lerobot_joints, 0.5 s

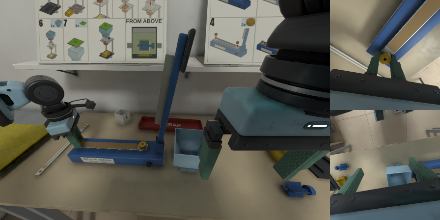R joints 156 35 -75 122 -53 102 -86, 346 -120 988, 0 0 -100, 0 100 0, 110. L joints 152 56 -111 101 103 -86 156, 539 326 826, 1 0 -100, -92 -40 -1, 25. Torso joints 233. Base. Camera 255 0 1152, 84 0 -54, 0 -100 0
{"right_j1.pos": 156.3, "right_j2.pos": 34.7, "right_j3.pos": -75.4, "right_j4.pos": 122.0, "right_j5.pos": -52.6, "right_j6.pos": 101.7, "right_j7.pos": -85.6, "right_grip.pos": 100, "left_j1.pos": 151.7, "left_j2.pos": 55.9, "left_j3.pos": -111.4, "left_j4.pos": 101.1, "left_j5.pos": 102.7, "left_j6.pos": -86.0, "left_j7.pos": 155.8, "left_grip.pos": 23, "t1.pos": 233.0, "forward.pos": 0.0, "left.pos": 0.0, "turn_left.pos": 0.0}

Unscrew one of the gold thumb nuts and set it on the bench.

{"right_j1.pos": 156.2, "right_j2.pos": 34.8, "right_j3.pos": -75.4, "right_j4.pos": 122.1, "right_j5.pos": -52.7, "right_j6.pos": 101.7, "right_j7.pos": -85.6, "right_grip.pos": 100, "left_j1.pos": 151.0, "left_j2.pos": 56.0, "left_j3.pos": -110.5, "left_j4.pos": 101.1, "left_j5.pos": 102.3, "left_j6.pos": -86.5, "left_j7.pos": 138.1, "left_grip.pos": 33, "t1.pos": 233.1, "forward.pos": 0.1, "left.pos": 0.0, "turn_left.pos": 0.0}
